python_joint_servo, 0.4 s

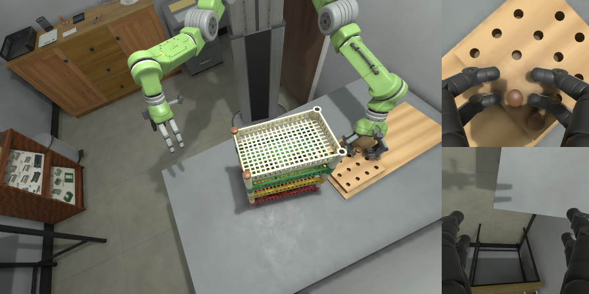R joints 34 -28 94 42 145 111 80, 468 -454 231, 25 -16 -96, 85 51 13, 126, tips 18 -74 147, 18 74 147, -18 74 147, -18 -74 147. L joints 12 -8 57 31 38 -68 66, 604 235 37, 43 -19 -88, -41 -91 0, 34, tips 18 25 131, 18 -26 131, -18 -26 131, -18 26 131. Torso joints 810. Base. Camera 903 -206 807, -51 -9 -86, 13 97 -18
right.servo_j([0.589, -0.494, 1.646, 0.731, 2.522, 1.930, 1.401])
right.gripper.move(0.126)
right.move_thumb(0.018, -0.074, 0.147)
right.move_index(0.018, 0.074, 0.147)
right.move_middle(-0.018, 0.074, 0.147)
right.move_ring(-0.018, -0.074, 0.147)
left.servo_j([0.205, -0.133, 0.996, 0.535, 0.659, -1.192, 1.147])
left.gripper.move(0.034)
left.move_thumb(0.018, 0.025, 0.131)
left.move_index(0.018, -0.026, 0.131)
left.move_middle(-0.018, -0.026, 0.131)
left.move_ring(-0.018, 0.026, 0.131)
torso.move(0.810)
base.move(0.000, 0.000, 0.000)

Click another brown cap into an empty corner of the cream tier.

right.servo_j([0.589, -0.494, 1.649, 0.731, 2.520, 1.932, 1.400])
left.servo_j([0.203, -0.127, 0.987, 0.531, 0.657, -1.186, 1.144])
left.gripper.move(0.018)
left.move_thumb(0.018, 0.020, 0.130)
left.move_index(0.018, -0.016, 0.131)
left.move_middle(-0.018, -0.016, 0.131)
left.move_ring(-0.018, 0.016, 0.130)
